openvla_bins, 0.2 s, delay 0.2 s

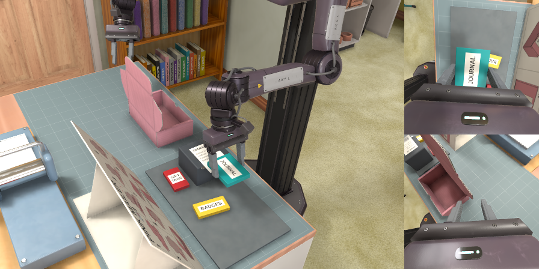R -277 -256 1362, -3 100 1, -100 -3 3, 44. L 70 88 1056, 10 89 44, -85 31 -43, 74. Base. Camera 1711, 4 -78 -63

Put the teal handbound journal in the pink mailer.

128 128 128 128 128 128 103 108 107 152 127 161 154 166 128 128 128
